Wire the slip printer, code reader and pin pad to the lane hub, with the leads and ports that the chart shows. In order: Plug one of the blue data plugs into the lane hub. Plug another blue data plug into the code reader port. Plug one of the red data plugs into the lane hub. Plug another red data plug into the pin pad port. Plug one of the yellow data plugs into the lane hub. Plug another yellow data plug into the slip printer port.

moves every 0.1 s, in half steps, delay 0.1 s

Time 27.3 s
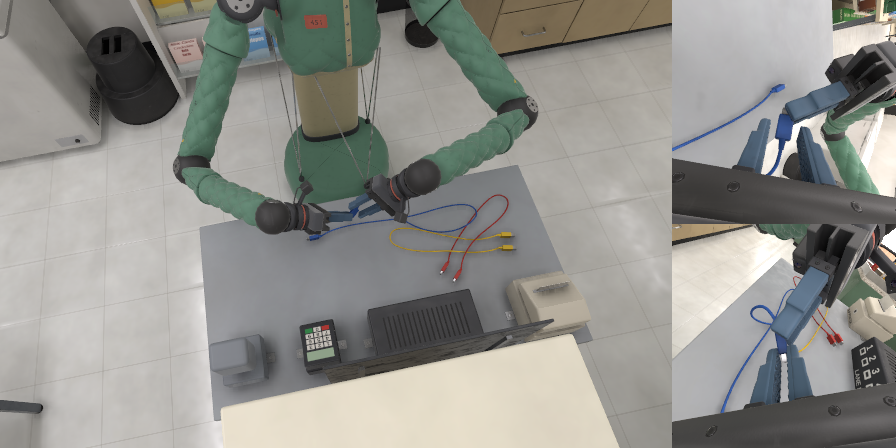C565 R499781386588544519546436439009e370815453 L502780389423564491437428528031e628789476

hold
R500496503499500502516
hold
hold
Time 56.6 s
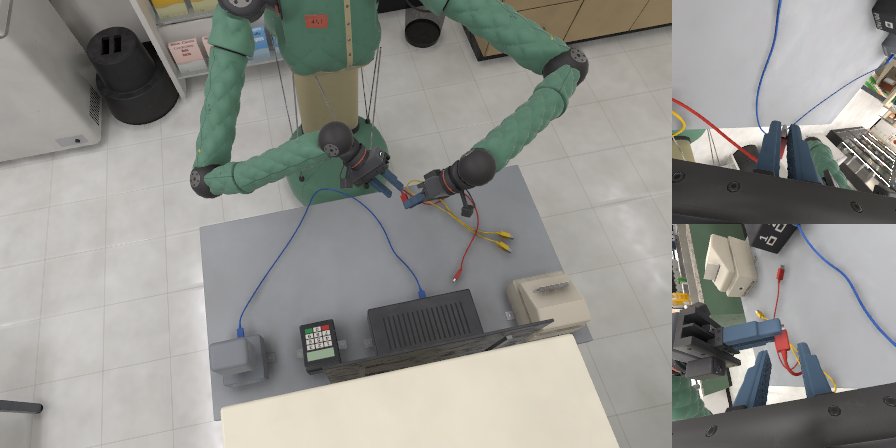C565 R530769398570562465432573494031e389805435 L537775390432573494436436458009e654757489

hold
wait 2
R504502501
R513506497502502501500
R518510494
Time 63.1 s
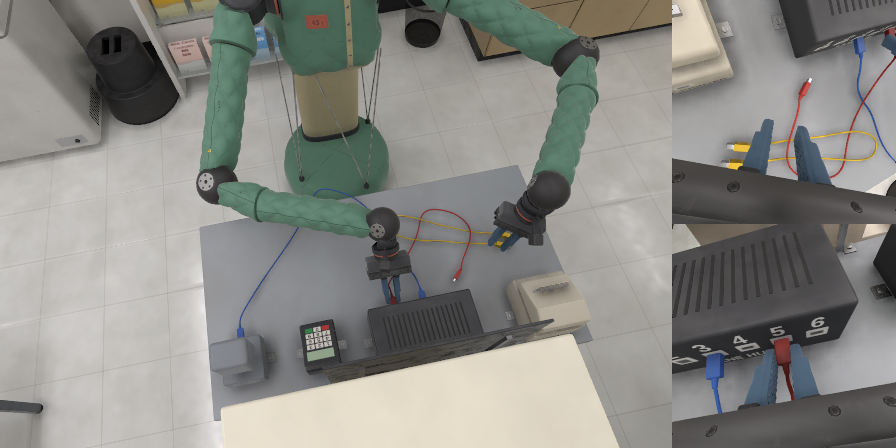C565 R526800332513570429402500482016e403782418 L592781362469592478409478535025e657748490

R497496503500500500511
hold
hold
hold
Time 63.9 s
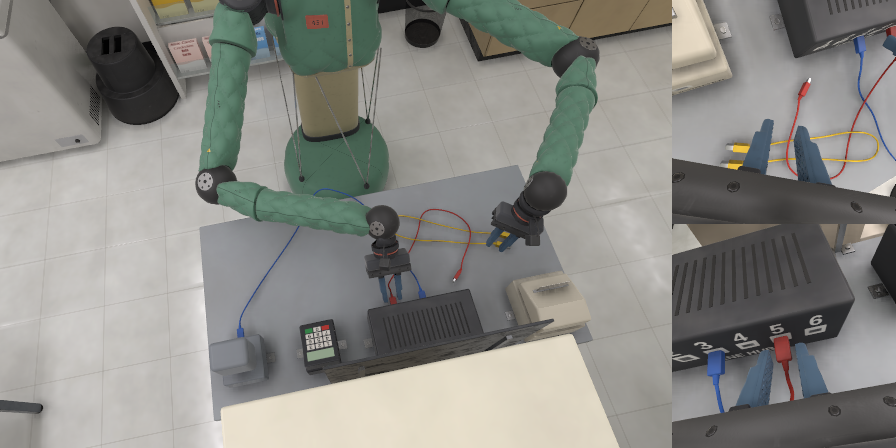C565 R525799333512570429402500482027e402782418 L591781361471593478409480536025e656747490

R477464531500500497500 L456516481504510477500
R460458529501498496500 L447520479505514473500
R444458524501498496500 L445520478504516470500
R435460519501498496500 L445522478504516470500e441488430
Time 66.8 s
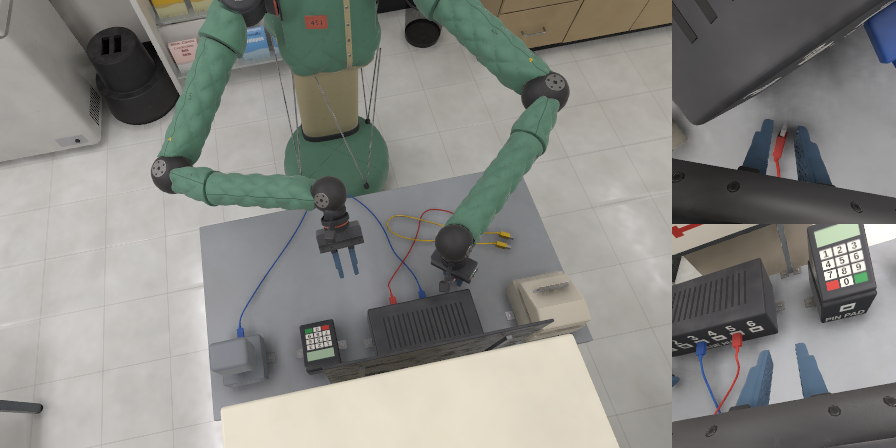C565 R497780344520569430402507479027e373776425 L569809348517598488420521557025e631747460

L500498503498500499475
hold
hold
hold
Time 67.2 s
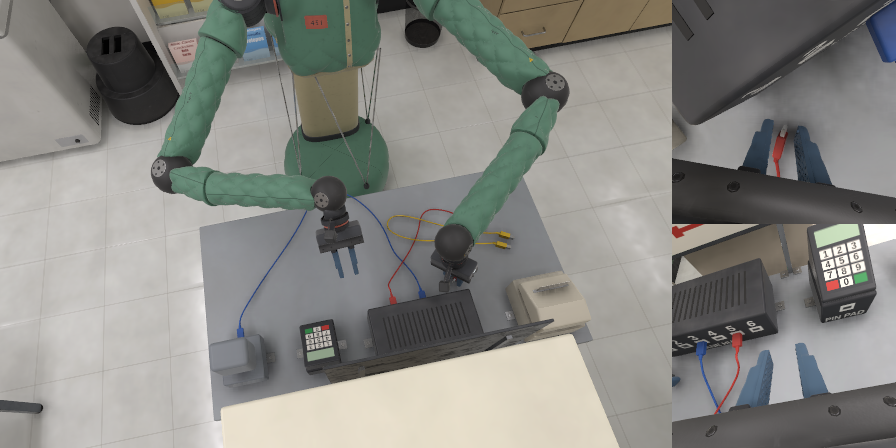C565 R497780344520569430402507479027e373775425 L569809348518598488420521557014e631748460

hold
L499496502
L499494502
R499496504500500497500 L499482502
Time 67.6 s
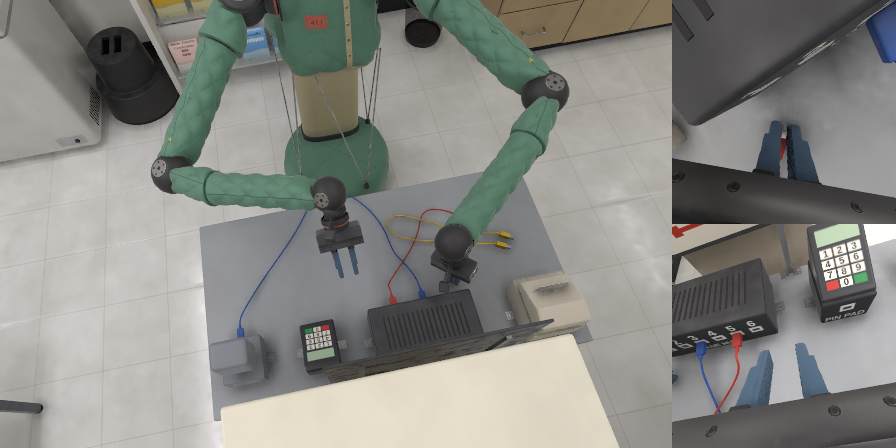C565 R497780344520569430402507479027e373776425 L569809348518598488420521557009e631748460

R496494507 L497470503500498503500
R490492512500498497500 L483462504501496508500
R486492517501498496500 L465460507500492516500
R481490520501496493500 L444468508502486523500
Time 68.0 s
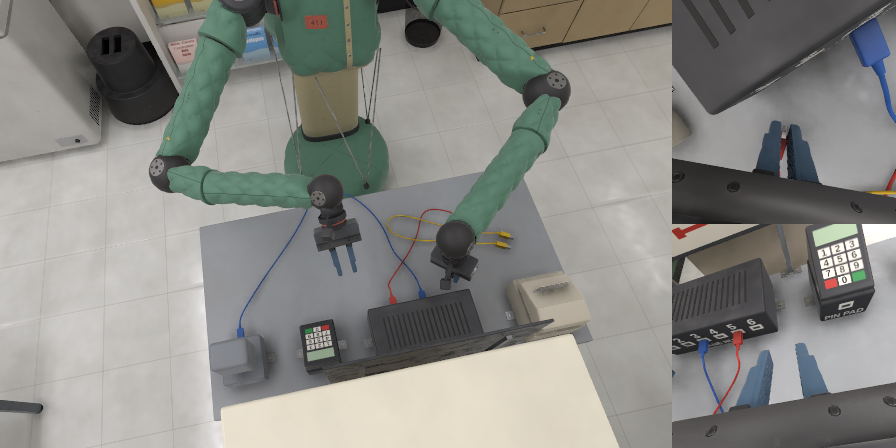C565 R496779346522569431403509479027e371776426 L567803348513598488418518555009e631746460

R477488525500496490504 L431476511501482530500
R472490531502496488500 L426482511502482533500
R469488537502496488500 L426484511503482534500
R468486538500494487500 L424482510502482533500
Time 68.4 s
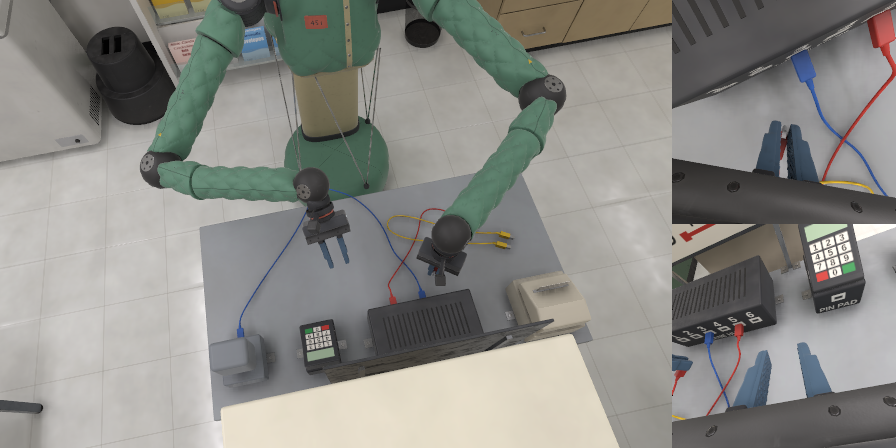C565 R490777352529567432404517476031e363777430 L552799350493599490410498544009e629749460

R468486536500494487500 L427482510502482533500
R467484537500494487500 L426482511502480533500
R468484538502494488500 L430482509502482533500
R467486540503494487500e453496534 L428480508502482533500
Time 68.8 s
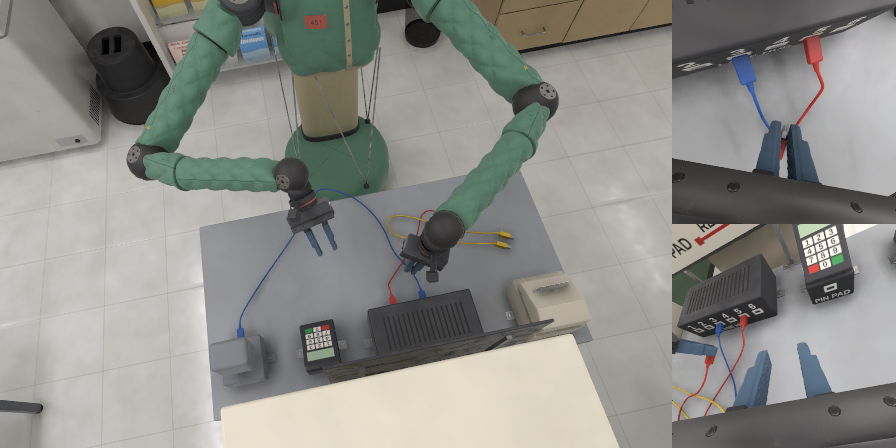C565 R483775360538564434408526472031e352778438 L536795352471595489408475530009e627756460

R468486538502496486500e452494536 L430480509502482533500
R469488537500496487500 L428480508502480533500
R475488534502494488500 L430480509502480533500
R481494526502494488500 L430478509500482534500
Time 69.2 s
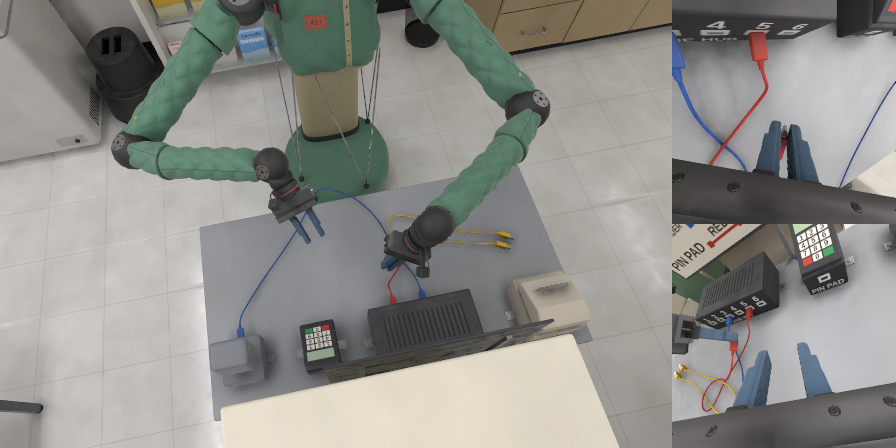C565 R476772368547561436412535469031e340776447 L519791353451586485413453516009e625764460

R487498518500494487500 L431480508500482534500
R499506507502494488500 L431478508503482534500
R510508498500496490500 L431478508502482533500
R516514490501498493500 L432478506502480533500
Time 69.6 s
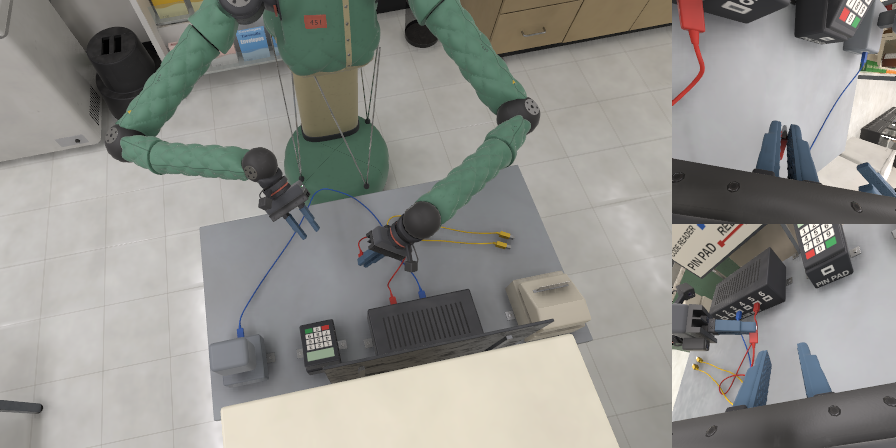C565 R474773370555557439417543466031e334777453 L504787355433571478426432504009e621773461

R519514487499498494500 L433478509502480533500
R519510487499498494500 L437476507500482531500e472542503
R515508492501498496500 L444480508500486528500e473538501
R511506493 L459484505501488521500
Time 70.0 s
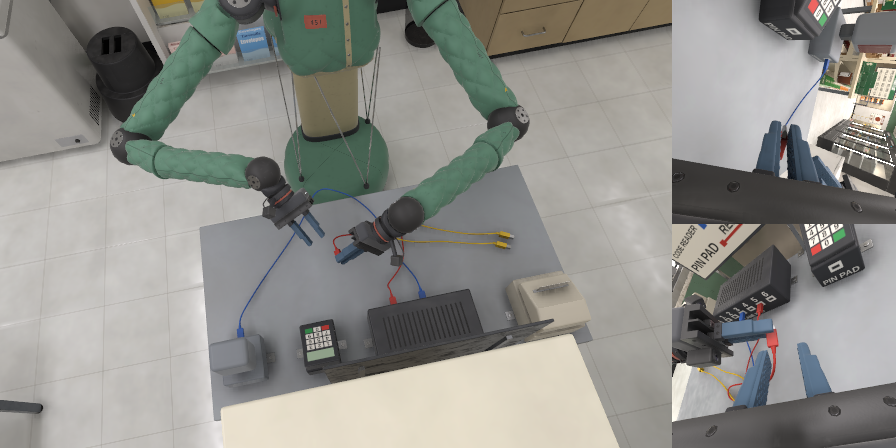C565 R477776367558555440419547465031e336780453 L489783355422554468444417494009e617782462

R508502496 L478490505500492513500
L492490504
hold
L500496503
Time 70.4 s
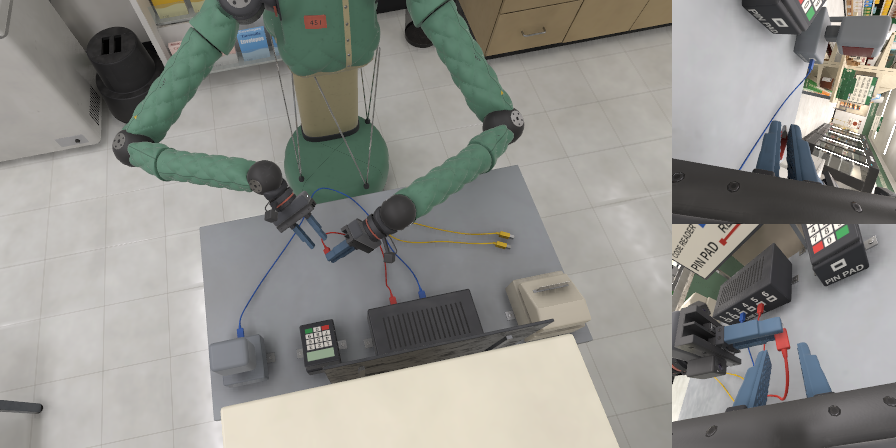C565 R478777366559554440420548465031e337781452 L484782356420548464452413492009e615786463

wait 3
L503498503
L505498504
hold
L503496503
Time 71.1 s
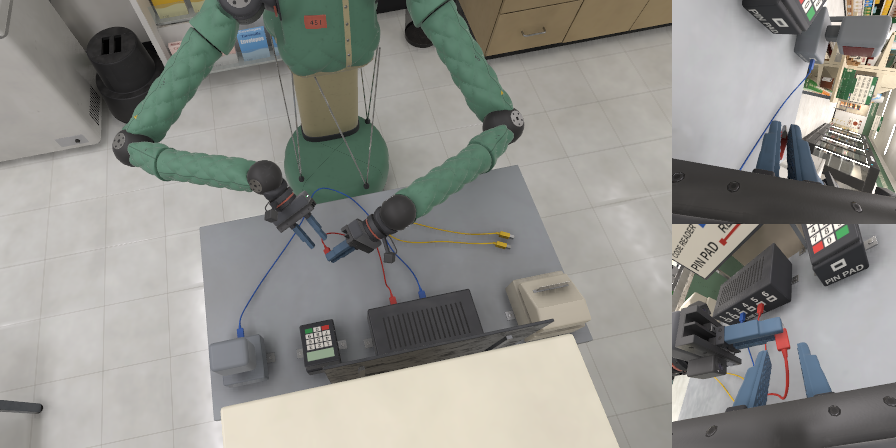C565 R478777366559554440420548465031e337781452 L484782356420548464451413492009e615786463

hold
hold
R507502498498498499500
R514506493
R520512488498498499500
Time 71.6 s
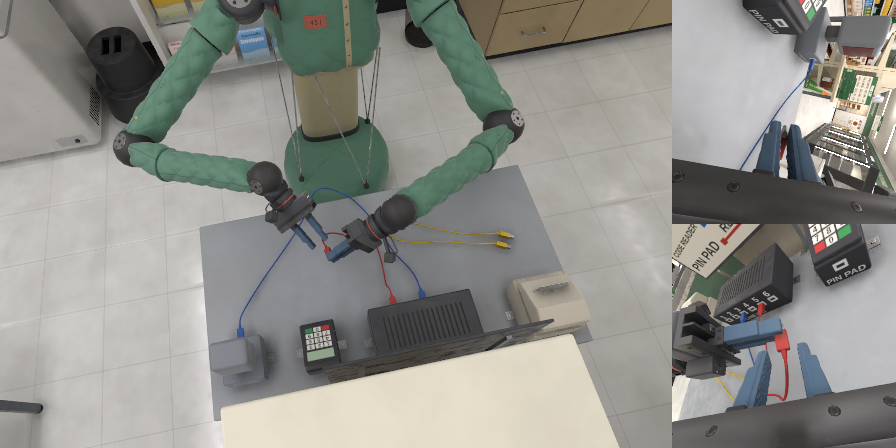C565 R479778365560554440420548464031e337782452 L485782356420548464451413492009e615786463

R523514485497498497500
R520512485498498499500
R513506490
R507500495
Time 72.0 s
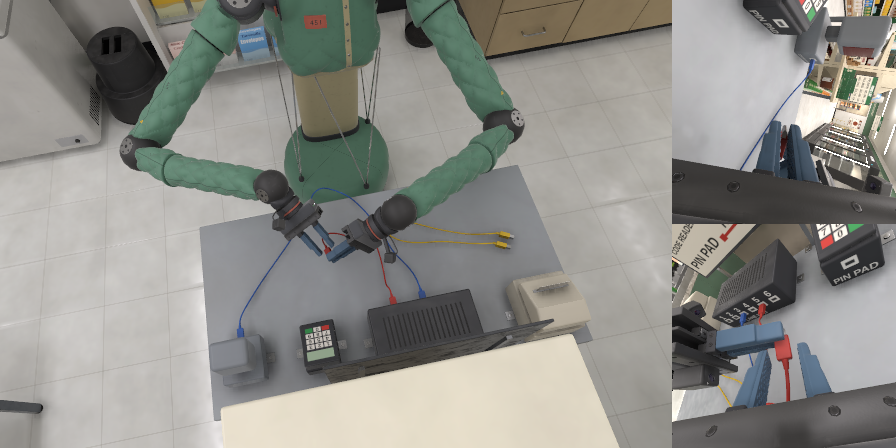C565 R483781362561553441421549462031e341785450 L485782356420548464451413492009e615786463

hold
hold
R502496504500500500469
hold
hold
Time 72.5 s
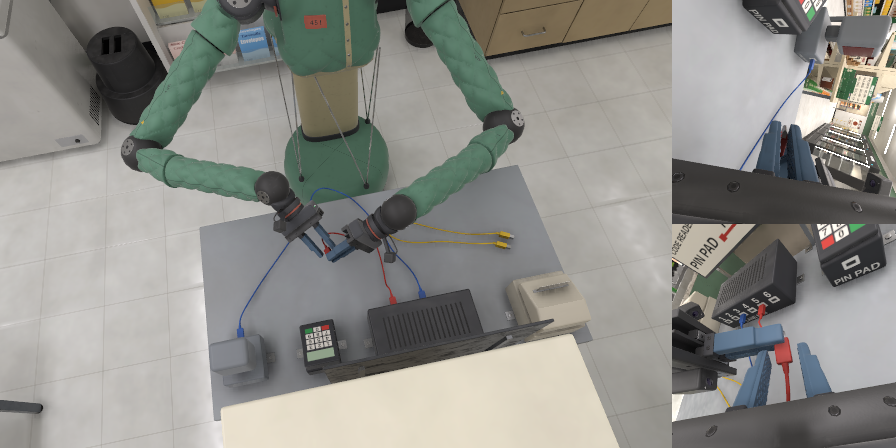C565 R484782361561553441421549462025e342785450 L485782356420548464451413492009e615786463

hold
L500498503500500500516
hold
hold
hold
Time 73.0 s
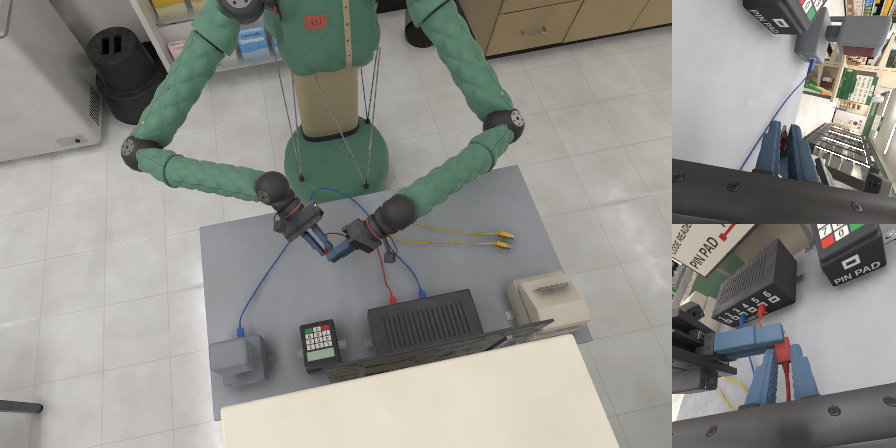C565 R484782361561553441421549462016e342785450 L485782356420548464451413492019e615786463

L507492504
L516486508
L533480517
L552472525498502499500
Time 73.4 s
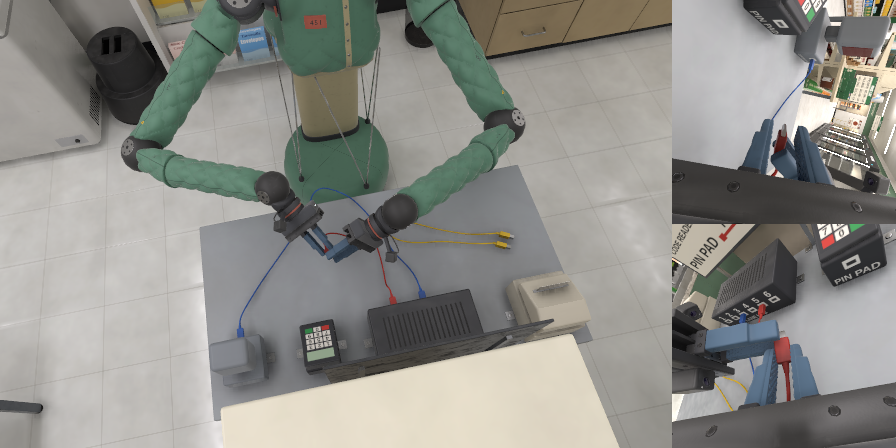C565 R484782361561553441421549462016e342785450 L486781356420548464451413492025e616785464

R502498501 L568472528494508495500
R500498497499502502500 L573484524489516488500
R498500490499502504500 L576494521486522483500
R494504485500504510500 L573498519484524482500
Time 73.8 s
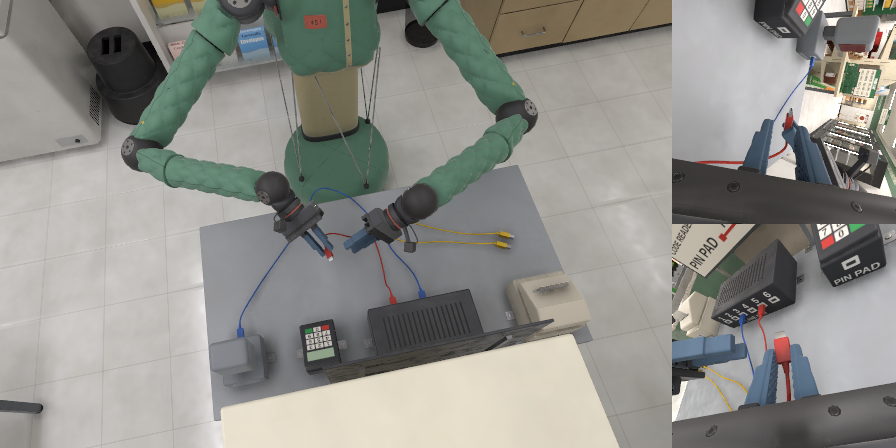C565 R484782361560553440421548463016e342785450 L499777361420550467447415499025e626782470

R491506477500506513500e515490482 L574498517483526480500
R489508470498506514500e519488477 L574498520483526480500
R488508464499506517500 L574498520483524480500
R485510462499508520500 L574500520484524482500
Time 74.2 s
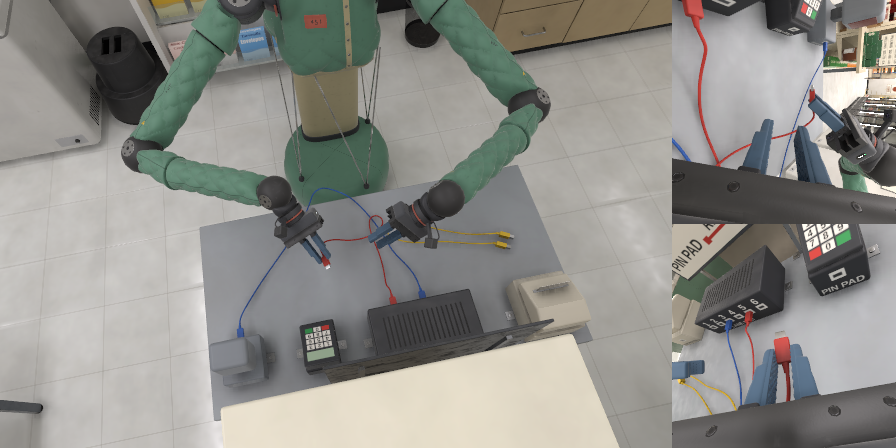C565 R482784355553557438416541465016e344783447 L516777365423558475437425520025e634778475

R485510459498510522500 L576498519483524480500
R483512458499510520500 L576500519484524479500
R485508459499508520500 L573498519485524480500
R482512459498508522500 L576498519483524480500
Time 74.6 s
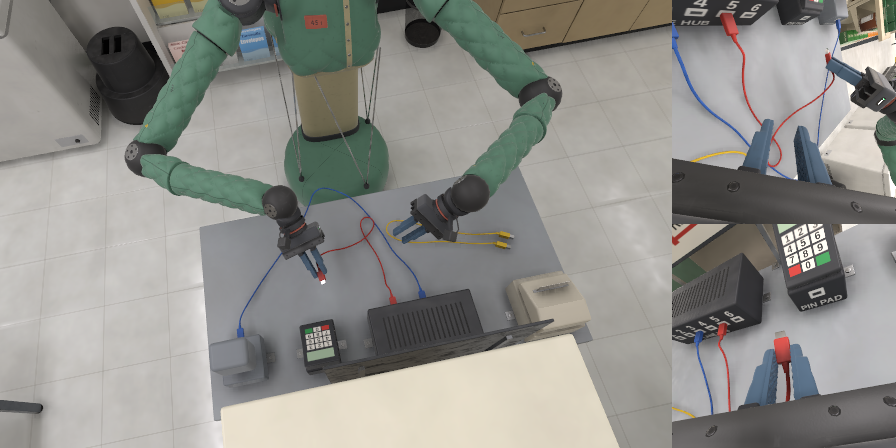C565 R478787346540564435409528470016e349781442 L532777369428566480432439541025e641773480

R483514458498510522500 L576500519483524480500
R486518460499510520500 L574498517484524479500
R491524461499508520500e536494473 L577498517484524479500
R491528467499506517500 L574500517484524482500
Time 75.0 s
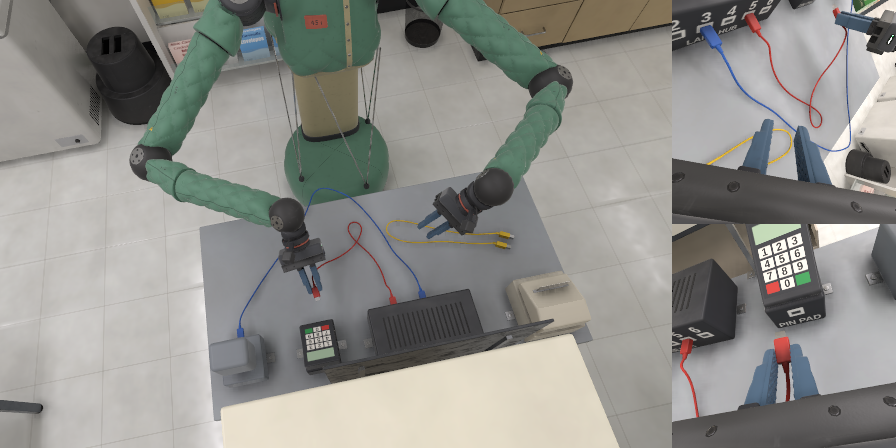C565 R475791336526569432404512476016e354779437 L549778372436575483433456560025e648768486

R496528473500506513500 L572498516484522482500
R498524480498504509500 L564498514486520483500
R499520486499504507500 L551498511489518485500
R499512492 L534498510493512489500
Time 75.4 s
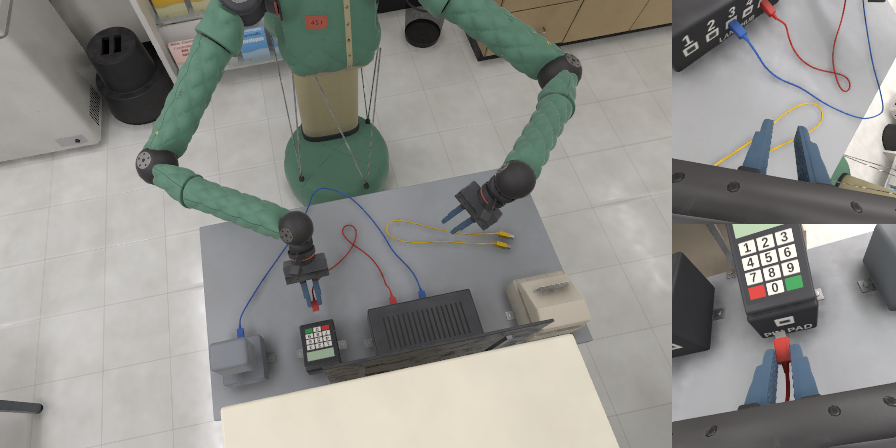C565 R474797329516570431402502480016e359779434 L564778375443581484440473575025e654764492

R498504496 L516496506497506495500
L503496503
hold
hold
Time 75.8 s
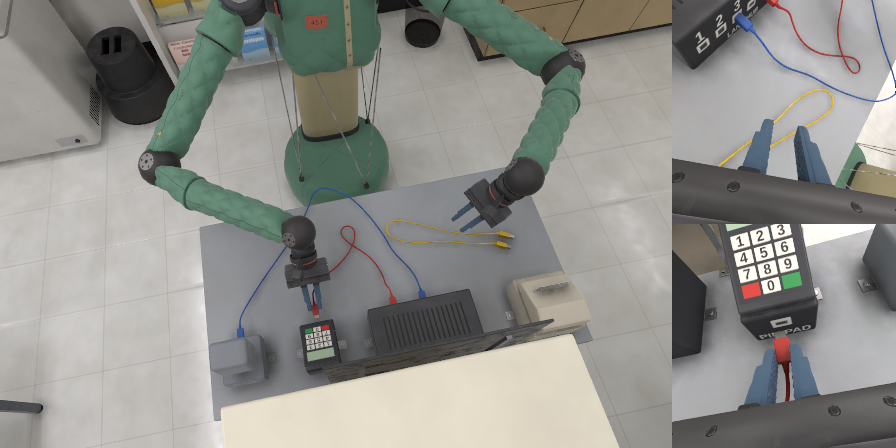C565 R474800328514571431402501481016e360779433 L569778376446583485444478580025e655763494

hold
hold
L496496502
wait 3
R495498496497500500500
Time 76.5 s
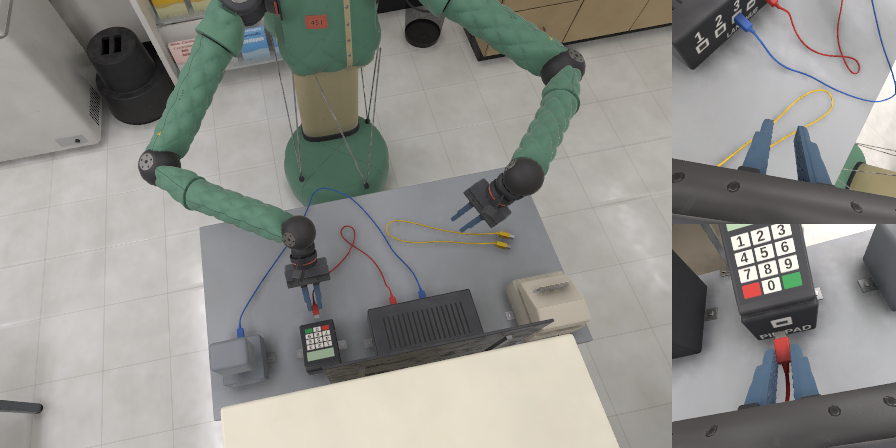C565 R474800328514571431402501481016e360779433 L569778376446583485444478580025e655763494

R495500488
R497500487
R499498489
R499498489498502499500
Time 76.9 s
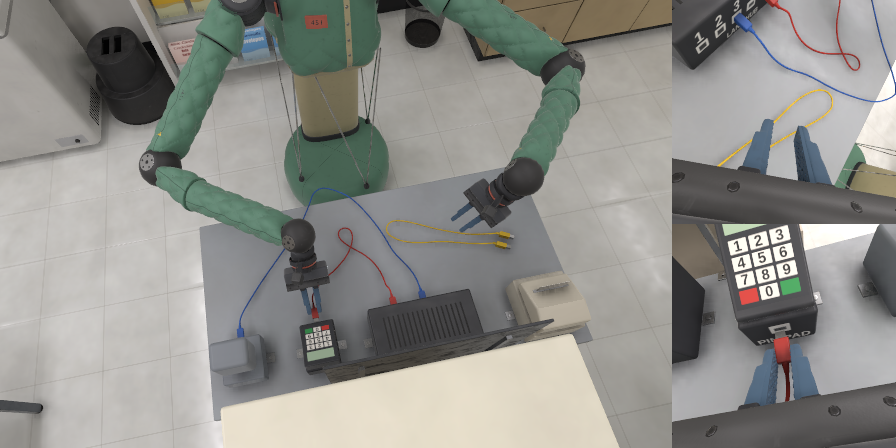C565 R474800326514570430402500481016e361780433 L569778376446583485444478580025e655763494

R500496490
R500496490
R500496487
R500496484 L497498500
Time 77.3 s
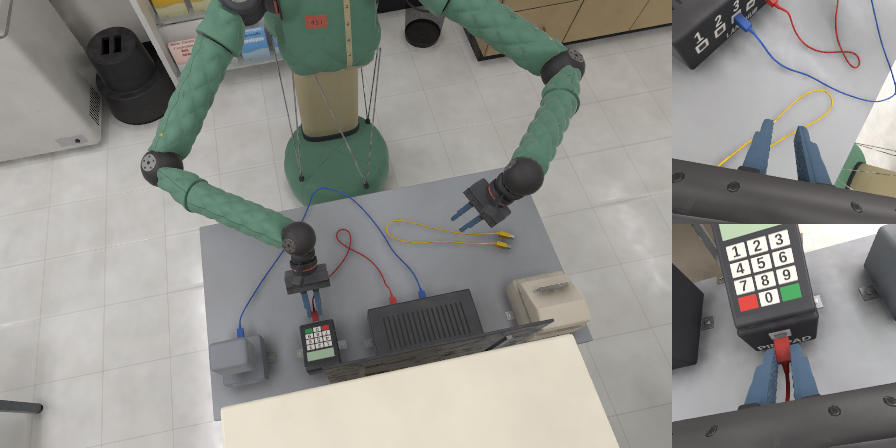C565 R474800324513570430402501482016e362780432 L569778377446583485444478580025e655763494

R500496484
R500498487
R499498492
R499498494
R498498499
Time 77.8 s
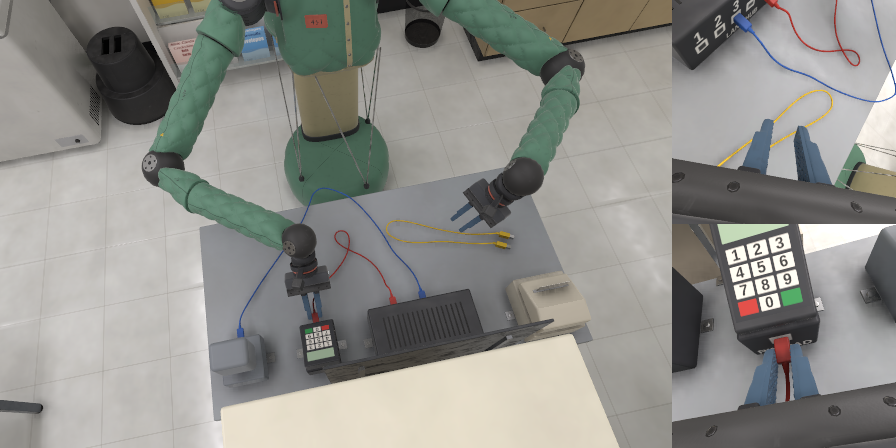C565 R474800323513571430402501482016e363779432 L569778376446583485444478580025e655763494

R497498500
R497498503
L499496504498500499500
R499496504
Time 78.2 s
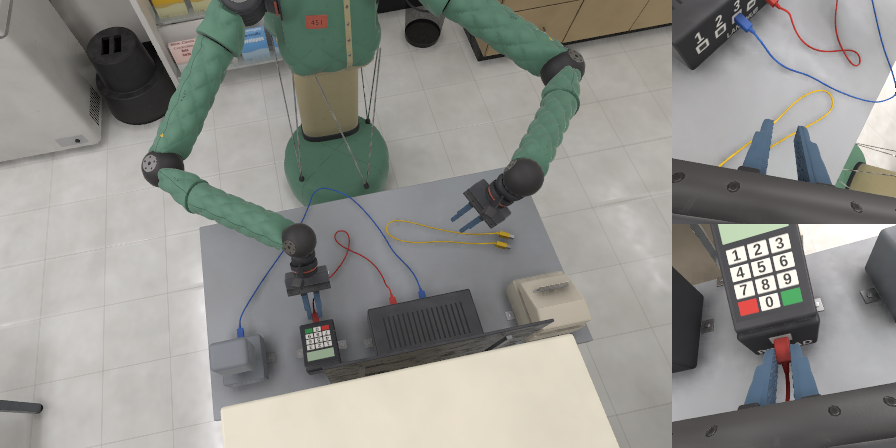C565 R474800323513570429402501482016e363780432 L569778376446583485444478580025e655763494

hold
hold
R497496503500500500511 L499496502
hold
hold
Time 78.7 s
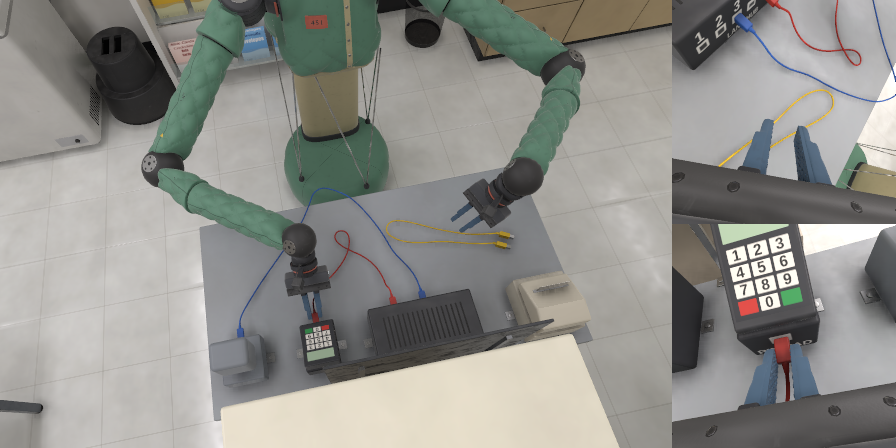C565 R474800323513569429402501482016e363780432 L569778376447583484444479580025e655763494

hold
hold
hold
R498494506 L502498501500502500500
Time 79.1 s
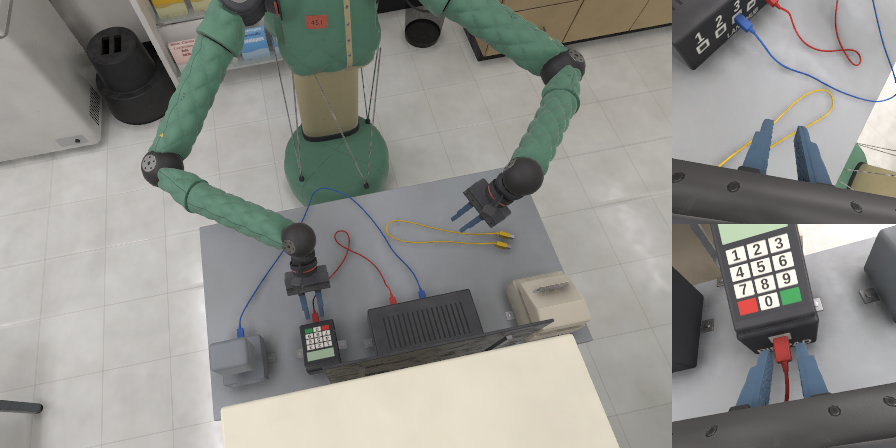C565 R474800323513570429402501482027e362780432 L569778376447583484444479580025e655763494

R497490510 L507500504500506497500
R496480520 L519504505498512493500
R497468532501498498500 L532508506497518487500
R504460542505496497500 L542510506496524483500
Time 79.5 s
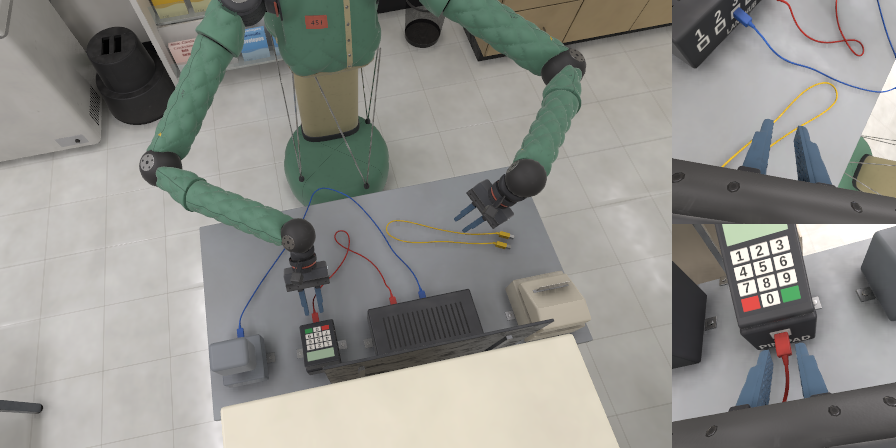C565 R474797326513570429402501482027e361779433 L572779377449585487448481584025e656762494

R520454551510492491500e495486496 L549512507495528481500
R532454555514488486500 L552514507495530481503
R538454555517486483500 L555516506495530481500
R539454553517486483500 L552516507498528480500
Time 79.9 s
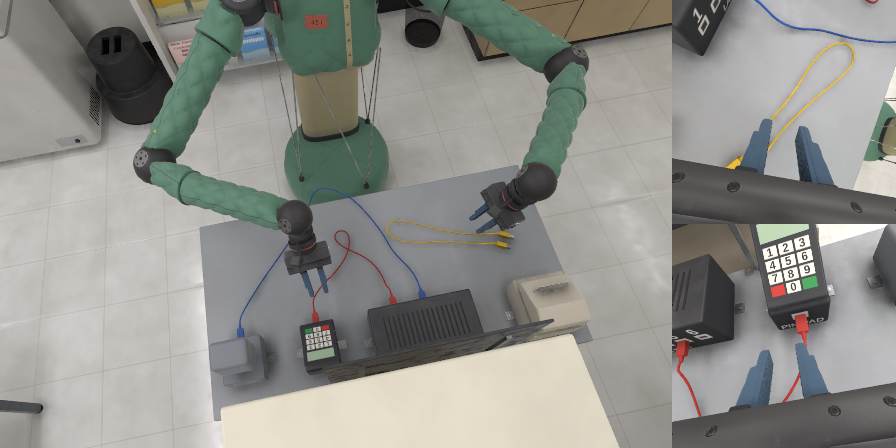C565 R479788337524574437404510476027e358776433 L583783378459591494466491593028e656760494

R541452554518484481500 L553514505498530480500
R541452557518484481500 L553514505495530481500
R539454556517486483500 L550512505495530481500
R539450556518486481500 L552514507497530479500
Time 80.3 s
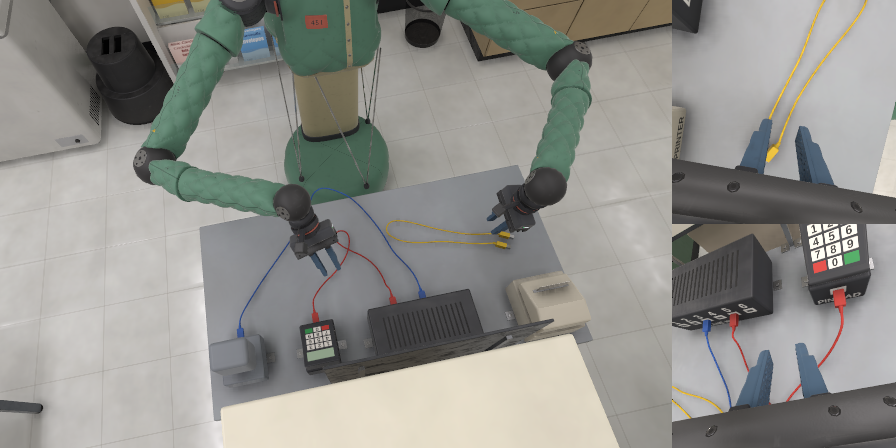C565 R488778349540577450409527468027e359775432 L596787379472596500487497599028e658757495

R541452554518484481500 L553514505495530481500
R541452554517484483500 L551512504495530481500
R539452556517486483500 L551514504495530481500
R535454552517486483500 L544522503495528481500
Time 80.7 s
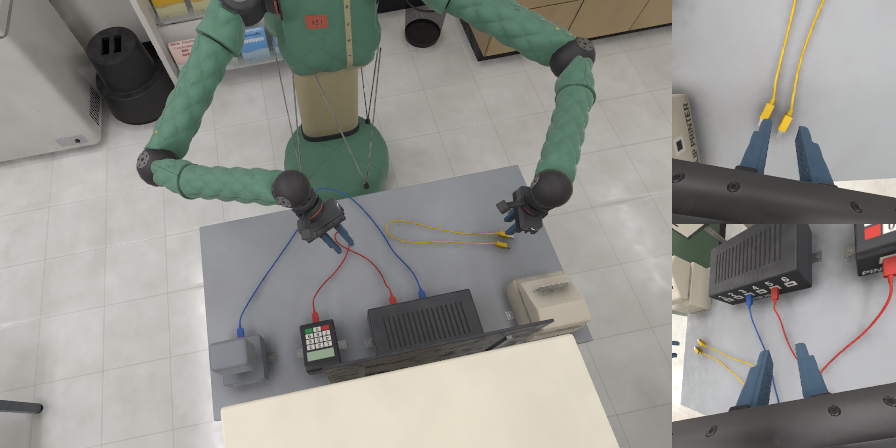C565 R497768361555576466418543462027e361775431 L607791379486599502510500599028e659754496

R528462544514488486500 L530534504497526482500
R522470534510492488500 L516536503497522485500
R513480521506494492500 L507528501498514490500
R505488512504496495500 L500516500498506496500
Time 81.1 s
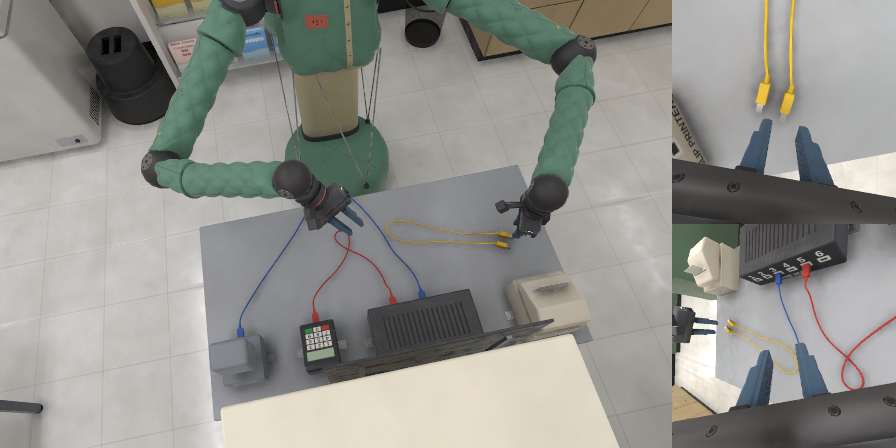C565 R503762369564573476425553461027e364776429 L614797380498600501527500596028e660754498

R501492506 L497504500498502499500
hold
hold
hold
hold
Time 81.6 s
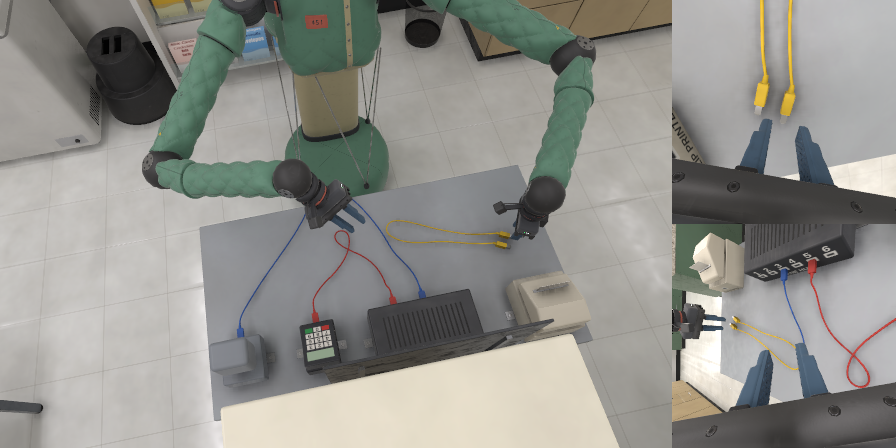C565 R504760370566572479426555461027e365776429 L614800379500600500529500596028e660755498

hold
R496498502
hold
L497496503
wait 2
L496506502498502499500
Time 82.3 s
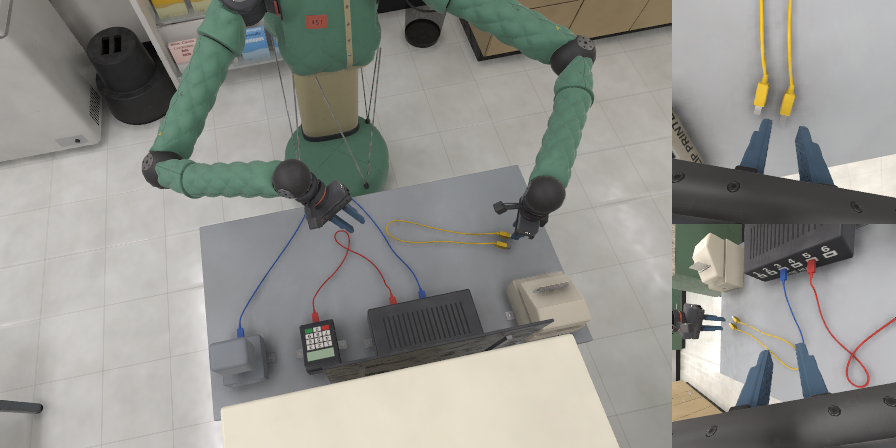C565 R504760370566572479426555461027e365776429 L614800380500600500529500596028e660755498

L496518502
L496526502501502498500
L496528502
L496528502500502500500
